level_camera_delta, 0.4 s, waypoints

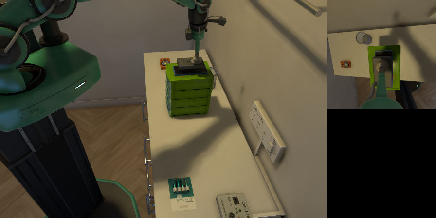R 139 549 877, 7 98 18, 14 17 -98, 0. Camera 1610, 0 69 73, 100 1 0

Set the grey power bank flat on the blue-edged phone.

R498503505501499500500
